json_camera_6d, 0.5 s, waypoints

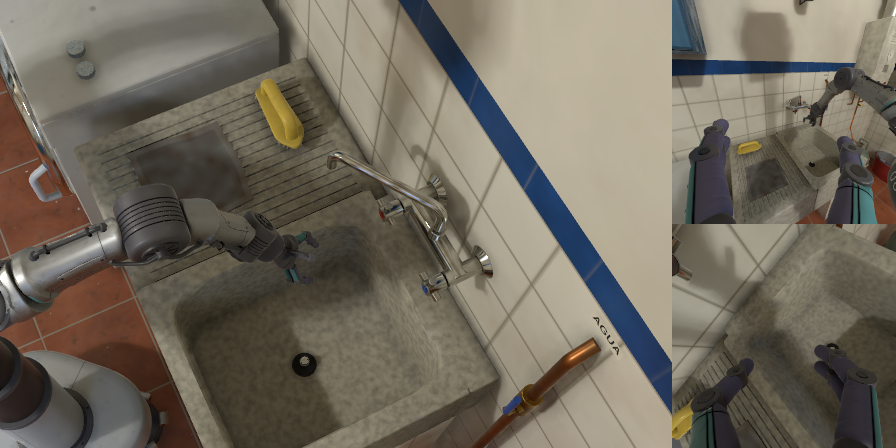R -44 64 1454, 50 26 83, -24 96 -16, 49, tips 0 -31 96, 8 30 97, -8 30 97. L -622 -237 1206, 99 4 11, 0 93 -36, 83, tips 0 50 96, 8 -49 97, -8 -49 97. Camera 1738, 5 -42 -91
{"right": {"position": [-0.044, 0.064, 1.454], "rotation": [0.832, 0.118, -0.543, -0.238, 0.958, -0.157], "gripper": 0.049, "thumb": [0.000, -0.031, 0.096], "index": [0.008, 0.030, 0.097], "middle": [-0.008, 0.030, 0.097]}, "left": {"position": [-0.622, -0.237, 1.206], "rotation": [0.116, -0.357, -0.927, -0.003, 0.933, -0.359], "gripper": 0.083, "thumb": [0.000, 0.050, 0.096], "index": [0.008, -0.049, 0.097], "middle": [-0.008, -0.049, 0.097]}}

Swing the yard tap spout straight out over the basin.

{"right": {"position": [-0.012, -0.077, 1.344], "rotation": [0.687, 0.428, -0.587, -0.358, 0.902, 0.239], "gripper": 0.049, "thumb": [0.000, -0.031, 0.096], "index": [0.008, 0.030, 0.097], "middle": [-0.008, 0.030, 0.097]}, "left": {"position": [-0.622, -0.237, 1.206], "rotation": [0.116, -0.357, -0.927, -0.004, 0.933, -0.360], "gripper": 0.083, "thumb": [0.000, 0.050, 0.096], "index": [0.008, -0.049, 0.097], "middle": [-0.008, -0.049, 0.097]}}
